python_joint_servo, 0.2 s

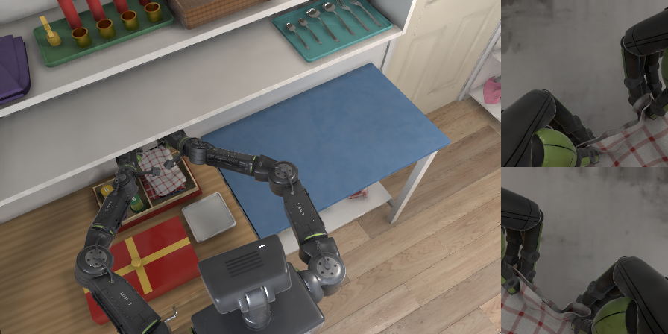R joints 89 14 -92 57 35 -29 69, 766 -12 1006, 51 28 -81, 82 13 56, 0, tips 14 38 124, 22 50 125, 4 49 125, -12 47 122, -28 90 109. L joints 102 20 -119 61 35 -15 92, 765 76 1002, 50 -29 -82, -82 15 -55, 0, tips 15 -38 126, 22 -52 126, 4 -52 126, -12 -47 121, -27 -49 110. Torso joints 365. Base. Camera -190 92 2206, 49 -23 -84, -48 -88 -4
right.servo_j([1.555, 0.250, -1.602, 0.997, 0.618, -0.505, 1.209])
right.gripper.move(0.000)
right.move_thumb(0.014, 0.038, 0.124)
right.move_index(0.022, 0.050, 0.125)
right.move_middle(0.004, 0.049, 0.125)
right.move_ring(-0.012, 0.047, 0.122)
right.move_little(-0.028, 0.090, 0.109)
left.servo_j([1.777, 0.345, -2.082, 1.065, 0.607, -0.263, 1.609])
left.gripper.move(0.000)
left.move_thumb(0.015, -0.038, 0.126)
left.move_index(0.022, -0.052, 0.126)
left.move_middle(0.004, -0.052, 0.126)
left.move_ring(-0.012, -0.047, 0.121)
left.move_little(-0.027, -0.049, 0.110)
torso.move(0.365)
base.move(0.000, 0.000, 0.000)

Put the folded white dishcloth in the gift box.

right.servo_j([1.545, 0.219, -1.619, 0.915, 0.676, -0.449, 1.155])
right.move_thumb(0.017, 0.052, 0.119)
right.move_index(0.020, 0.041, 0.122)
right.move_middle(0.004, 0.046, 0.124)
left.servo_j([1.775, 0.295, -2.147, 0.983, 0.687, -0.209, 1.588])
left.move_thumb(0.016, -0.059, 0.119)
left.move_index(0.020, -0.041, 0.122)
left.move_middle(0.004, -0.046, 0.123)
left.move_ring(-0.012, -0.046, 0.121)
left.move_little(-0.027, -0.050, 0.109)
